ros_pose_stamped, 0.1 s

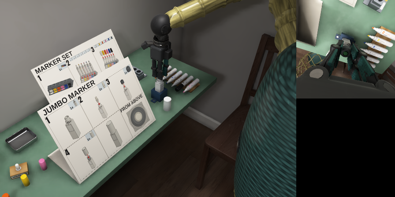R 565 -459 140, 0 0 -100, -28 -96 0, 23. Camera 249 576 933, 25 -71 -66, -94 -34 0
pose: {position: {x: 0.5648, y: -0.4592, z: 0.1403}, orientation: {x: -0.990, y: 0.142, z: -0.002, w: 0.002}}
gripper: {position: 0.0230}

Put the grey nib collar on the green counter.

pose: {position: {x: 0.5645, y: -0.4588, z: 0.1646}, orientation: {x: -0.990, y: 0.144, z: 0.000, w: 0.001}}
gripper: {position: 0.0001}
